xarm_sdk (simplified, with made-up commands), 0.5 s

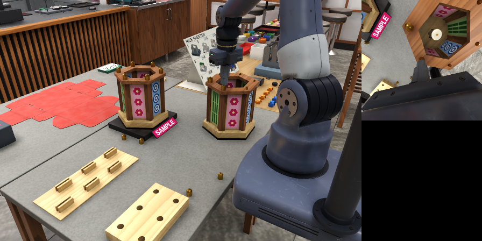R 374 -235 239, 0 -1 -100, -49 -87 1, 0. Base. Camera -20 666 628, 47 -73 -49, -84 -54 -1
arm.set_servo_cartesian([373.9, -234.9, 238.8, 179.6, -0.2, -29.4])
arm.set_gripper_position(0)
base.move(0.0, 0.0, 0.0)

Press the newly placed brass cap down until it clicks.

arm.set_servo_cartesian([368.0, -224.8, 263.4, 179.7, 0.5, -30.4])
arm.set_gripper_position(309)
base.move(0.0, -0.1, 0.0)
